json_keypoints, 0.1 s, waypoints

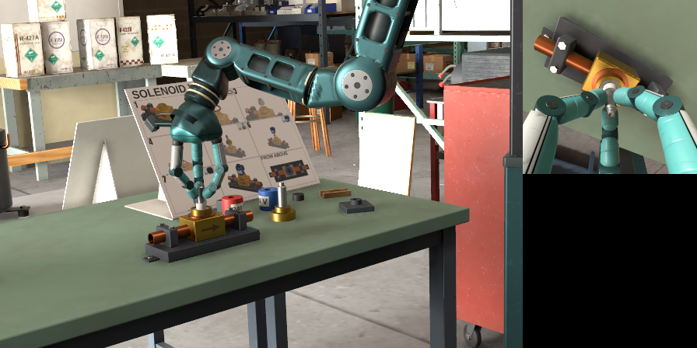R 479 77 107, 1 1 -100, -47 -88 -1, 10, tips 0 -12 152, 12 7 152, -12 7 152. Base. Camera -307 1404 444, 44 -88 -20, -90 -44 -5
{"arm": {"points": [478.4, 75.8, 227.3, 486.2, 89.7, 107.5, 472.2, 63.5, 107.2], "thumb": [0.0, -12.1, 151.9], "index": [11.8, 6.8, 152.1], "middle": [-11.9, 6.9, 152.1]}, "base": [0.0, 0.0, 0.000]}

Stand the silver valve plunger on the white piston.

{"arm": {"points": [478.1, 76.6, 228.2, 487.4, 91.1, 108.3, 471.3, 61.7, 108.1], "thumb": [0.0, -14.1, 151.9], "index": [13.7, 7.8, 152.1], "middle": [-13.8, 7.8, 152.1]}, "base": [0.1, 0.0, 0.001]}
